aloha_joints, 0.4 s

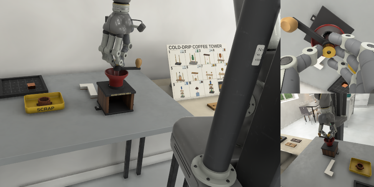R joints -19 17 20 99 -28 76 -116, 486 297 202, 0 0 -100, -71 70 0, 20, tips 0 -19 174, 30 11 174, 0 24 178, -30 12 174. Torso joints 668. Camera -401 409 491, 88 -21 -43, -19 -98 9
[-0.324, 0.298, 0.343, 1.736, -0.482, 1.322, -2.031, 0.13, 0.000, -0.019, 0.174, 0.030, 0.011, 0.174, 0.000, 0.024, 0.178, -0.030, 0.012, 0.174, 0.668]

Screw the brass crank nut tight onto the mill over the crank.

[-0.418, 0.291, 0.234, 1.734, -0.442, 1.323, -1.241, 0.03, 0.000, -0.009, 0.171, 0.030, 0.014, 0.175, 0.000, 0.013, 0.175, -0.030, 0.014, 0.175, 0.668]
